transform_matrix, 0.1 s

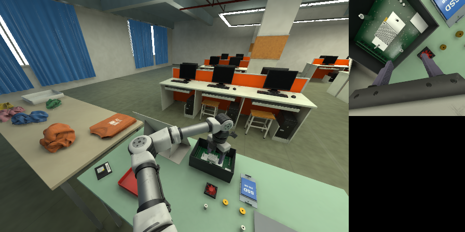R 723 -131 157, 0 0 -100, -79 -61 0, 70. Base. Camera 259 15 669, 85 14 -51, 16 -99 0
matrix: 0.607 -0.794 0.001 0.723 -0.794 -0.607 -0.002 -0.131 0.002 0.000 -1.000 0.157; gripper: 0.070
base: 0.000 0.000 0.000

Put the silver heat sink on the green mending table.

matrix: 0.198 -0.980 0.009 0.777 -0.980 -0.198 -0.003 -0.141 0.005 -0.008 -1.000 0.148
